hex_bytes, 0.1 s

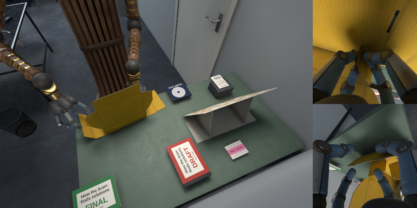R -462 769 428, 39 84 -36, 83 -15 53, 76, tips 0 -48 179, 48 -1 179, 0 47 179, -48 0 179. L -133 820 544, 4 90 -44, 14 43 89, 0, tips 0 6 174, 10 -7 177, -2 -11 178, -12 5 178. Base. Camera 849, -2 81 58, 100 2 0

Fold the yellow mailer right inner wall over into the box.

7C38877AA6F082B9DE9D48008008007FA80F801800800800800800800800800800800800800FFF800800800800800800800800800800800800800800800
